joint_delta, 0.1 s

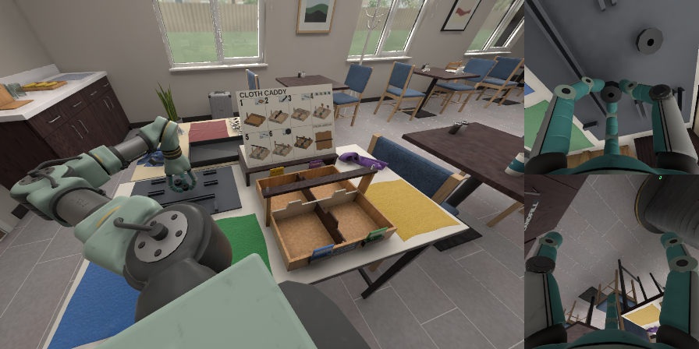R joints -3 126 5 120 -83 88 92, 335 -406 241, 0 0 -100, 0 100 0, 142, tips 0 -82 147, 71 41 147, -71 41 147. L joints 102 129 -98 103 -135 115 18, 76 668 51, -1 0 -100, 14 99 0, 24, tips 0 20 145, 18 -10 145, -17 -10 145. Torso joints 348. Base. Head 58 40. Camera 66 73 543, 41 65 -64, 85 -53 0

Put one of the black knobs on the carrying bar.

L505479505519494521563485t500485492i479512487m521512487 B500500500
